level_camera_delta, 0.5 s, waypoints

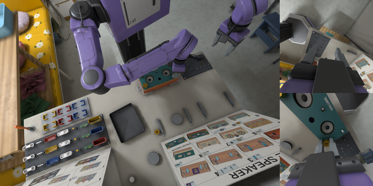R 109 603 332, 0 100 0, 12 0 99, 22. L 313 543 416, 0 100 0, 58 0 -81, 63. Base. Camera 685, -10 93 36, 99 11 0

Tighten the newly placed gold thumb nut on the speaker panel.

R500500500500660500478 L500500500 B500500500
